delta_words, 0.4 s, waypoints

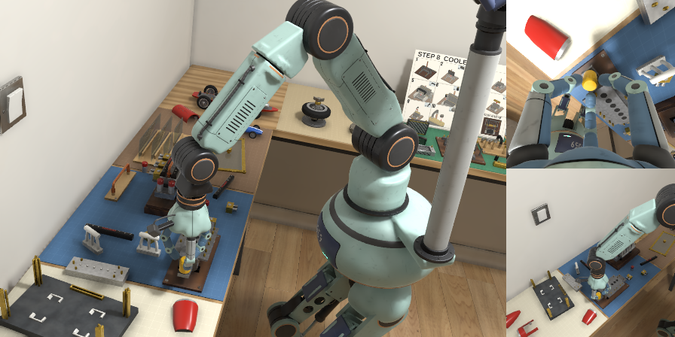R -44 767 847, 0 100 0, -23 0 97, 29, tips 0 -23 147, 20 11 146, -19 11 146. Base. Camera 851, 7 52 85, 99 -14 0

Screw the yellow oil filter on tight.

R right 0 ccw 52 tipleft 1 open 1t500500500i500500500m500500500 B500500500
